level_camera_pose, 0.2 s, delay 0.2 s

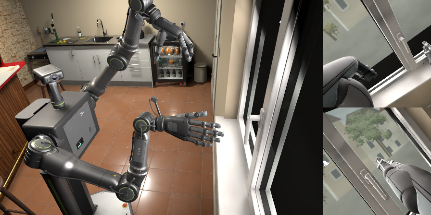R 138 499 692, 91 16 38, 41 -23 -88, 35, tips 66 124 89, 32 170 116, 5 183 121, -21 170 118, -47 146 101. L 24 301 866, 0 100 0, -98 0 18, 114, tips 18 13 147, 25 -124 148, 5 -124 149, -15 -125 145, -33 -123 122. Camera 1917, -4 53 85, 100 7 0
R534625423591516538541477412035t500500500i500500500m500500500r500500500l500500500 L506575466500600500402500518114t500500500i500500500m500500500r500500500l500500500

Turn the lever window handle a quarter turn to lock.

R530624424590519539543474413035i499500500m499499501r500502498 L506575467500600500402500518114
